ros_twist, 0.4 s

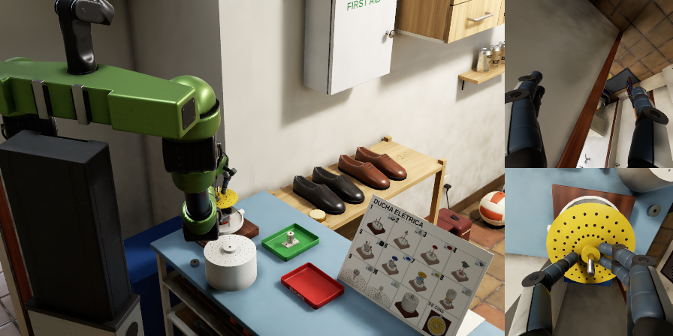R 622 -43 1035, 0 0 -100, -96 29 0, 28, tips 0 -24 145, 12 22 146, -12 22 146. L 532 686 1112, 33 34 -88, -94 6 -33, 126, tips 0 75 145, 12 -74 147, -12 -74 147. Base. Camera -994 -765 2129, 82 30 -49, 34 -94 -2

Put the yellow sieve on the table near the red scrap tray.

right_twist: {linear: {x: 0.000, y: 0.000, z: 0.000}, angular: {x: 0.00, y: 0.00, z: 0.00}}
right_gripper: {position: 0.020}
right_thumb: {thumb_x: 0.000, thumb_y: 0.011, thumb_z: 0.000}
right_index: {index_x: 0.000, index_y: 0.007, index_z: 0.000}
right_middle: {middle_x: 0.000, middle_y: -0.012, middle_z: 0.000}
left_twist: {linear: {x: 0.000, y: 0.000, z: 0.000}, angular: {x: 0.00, y: 0.00, z: 0.00}}
left_gripper: {position: 0.126}
left_thumb: {thumb_x: 0.000, thumb_y: 0.000, thumb_z: 0.000}
left_index: {index_x: 0.000, index_y: 0.000, index_z: 0.000}
left_middle: {middle_x: 0.000, middle_y: 0.000, middle_z: 0.000}
cmd_vel: {linear: {x: 0.000, y: 0.000}, angular: {z: 0.000}}
